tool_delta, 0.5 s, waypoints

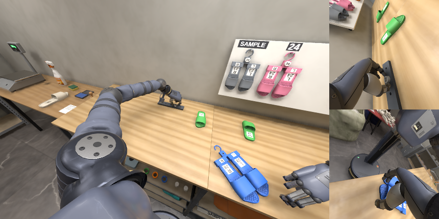R 438 460 101, -4 99 10, -92 0 -38, 61, tips 15 8 124, 23 85 125, 6 85 125, -10 40 66, -21 39 60. L 84 509 669, 4 94 34, -99 0 11, 13, tips 15 -28 124, 15 -67 126, 6 -43 74, -10 -40 66, -22 -39 60. Base. Head 48 40. Camera 536, 0 64 77, 100 0 0

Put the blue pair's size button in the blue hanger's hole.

R500500500500500500501t500500500i500500500m500500500r500500500l500500500 L500500501500500500493t500497500i501508499m500500500r500500500l501500499 E499500
